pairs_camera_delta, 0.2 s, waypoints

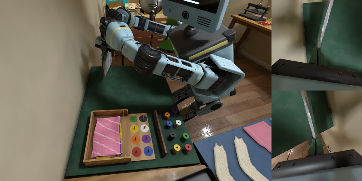R -184 -302 915, -28 66 70, -95 -27 -13, 2. L -200 -201 811, -29 66 70, 95 28 13, 2. Base. Camera 643, 6 -71 -70

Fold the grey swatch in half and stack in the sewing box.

R: position x=+0 y=-1 z=-1 rotation rx=+0.0 ry=-0.1 rz=+0.1 grip=+2 | L: position x=-1 y=-1 z=-2 rotation rx=-0.1 ry=-0.1 rz=+0.2 grip=+2 | base forward=+0 left=+0 turn_left=+0.0
